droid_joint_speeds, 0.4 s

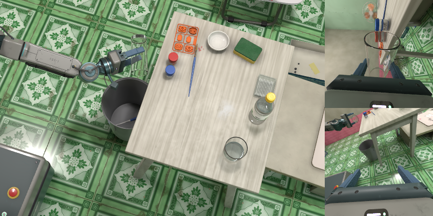R joints 46 0 26 57 -83 89, 701 -61 539, -6 83 -55, 97 -9 -24, 110. L joints -9 33 79 -68 -38 -163, 519 651 560, 72 69 -12, -13 -4 -99, 61. Torso joints 561. Camera 782 -107 2194, -7 33 -94, 95 30 4

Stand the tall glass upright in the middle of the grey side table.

[0.00, 0.00, 0.00, 0.00, 0.00, 0.00, 0.00, 0.11, 0.16, 0.32, 0.79, -0.10, -0.04, 0.58, 0.000]
